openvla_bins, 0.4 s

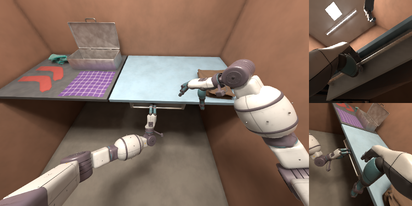R 210 -17 594, 0 65 76, -68 -56 48, 119, tips 21 -14 152, 30 130 154, 5 130 155. L -9 32 831, 4 -80 60, 0 60 80, 0, tips 22 -58 150, 31 -68 153, 6 -62 152. Base. Head 3 49. Camera 1406, 0 -66 -75

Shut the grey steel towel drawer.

128 128 128 128 128 128 254 128 128 128 128 128 128 128 128 128 128 121 133 128 128 128 0 128 128 128 128 128 128 128 128 128 128 128 128 128 128
